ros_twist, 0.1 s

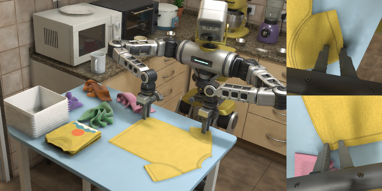R 391 -121 14, 0 0 -100, 100 -1 0, 18. L 311 158 14, 0 0 -100, -100 1 0, 22. Base. Camera 1672 706 906, -74 -49 -46, -58 81 6

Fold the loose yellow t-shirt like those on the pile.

right_twist: {linear: {x: 0.012, y: -0.003, z: 0.000}, angular: {x: 0.00, y: 0.00, z: 0.00}}
right_gripper: {position: 0.015}
left_twist: {linear: {x: 0.009, y: 0.000, z: 0.009}, angular: {x: 0.00, y: 0.01, z: 0.08}}
left_gripper: {position: 0.017}
cmd_vel: {linear: {x: 0.000, y: 0.000}, angular: {z: 0.00}}
